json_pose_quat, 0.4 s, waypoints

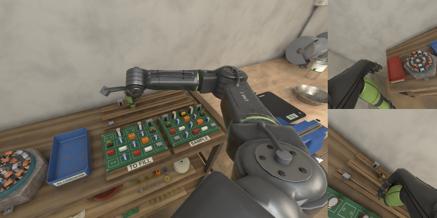R 545 -271 99, 0 0 -100, 95 -31 0, 0, tips 15 40 125, 16 52 125, 6 43 74, -10 40 66, -22 39 59. L 462 371 329, 0 0 -100, -100 0 0, 96, tips 15 12 123, 21 -106 124, 4 -106 125, -13 -107 122, -28 -104 102. Base. Head -42 43. Camera 84 -54 545, 54 -48 -69, -66 -75 0
{"right": {"position": [0.545, -0.271, 0.099], "rotation": [0.001, -0.809, -0.588, 0.002], "gripper": 0.000, "thumb": [0.015, 0.040, 0.125], "index": [0.016, 0.052, 0.125], "middle": [0.006, 0.043, 0.074], "ring": [-0.010, 0.040, 0.066], "little": [-0.022, 0.039, 0.059]}, "left": {"position": [0.462, 0.371, 0.329], "rotation": [0.001, 0.707, -0.707, 0.000], "gripper": 0.096, "thumb": [0.015, 0.012, 0.123], "index": [0.021, -0.106, 0.124], "middle": [0.004, -0.106, 0.125], "ring": [-0.013, -0.107, 0.122], "little": [-0.028, -0.104, 0.102]}, "base": [0.000, 0.000, 0.000], "head": [-0.725, 0.756]}

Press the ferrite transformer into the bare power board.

{"right": {"position": [0.550, -0.275, 0.102], "rotation": [-0.003, -0.786, -0.618, 0.002], "gripper": 0.015, "thumb": [0.015, 0.020, 0.125], "index": [0.015, 0.073, 0.126], "ring": [-0.009, 0.040, 0.066], "little": [-0.021, 0.039, 0.060]}}
